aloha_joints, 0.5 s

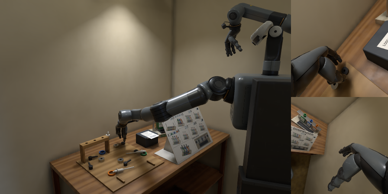R joints 143 30 -81 63 -69 104 -149, 387 117 640, -7 -39 -92, 89 39 -23, 96, tips 17 -13 122, 29 106 123, 6 107 125, -18 107 121. L joints -38 60 26 74 71 -37 3, 234 802 60, -1 -1 -100, -75 -66 1, 43, tips 17 -17 124, 26 -76 125, 6 -77 125, -13 -40 67. Torso joints 741. Base. Camera -967 267 653, 93 29 -23, 29 -96 -1
[-0.666, 1.052, 0.457, 1.299, 1.240, -0.638, 0.055, 0.45, 0.017, -0.017, 0.124, 0.026, -0.076, 0.125, 0.006, -0.077, 0.125, -0.013, -0.040, 0.067, 2.497, 0.532, -1.410, 1.092, -1.201, 1.821, -2.596, 1.00, 0.017, -0.013, 0.122, 0.029, 0.106, 0.123, 0.006, 0.107, 0.125, -0.018, 0.107, 0.121, 0.741, 0.000, 0.000, 0.000]

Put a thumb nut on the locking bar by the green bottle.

[-0.606, 1.013, 0.393, 1.246, 1.208, -0.585, 0.035, 0.44, 0.017, -0.017, 0.124, 0.026, -0.076, 0.125, 0.006, -0.077, 0.125, -0.013, -0.040, 0.067, 2.497, 0.532, -1.410, 1.092, -1.201, 1.821, -2.596, 1.00, 0.017, -0.013, 0.122, 0.029, 0.106, 0.124, 0.006, 0.107, 0.125, -0.018, 0.107, 0.121, 0.741, 0.000, 0.000, 0.000]
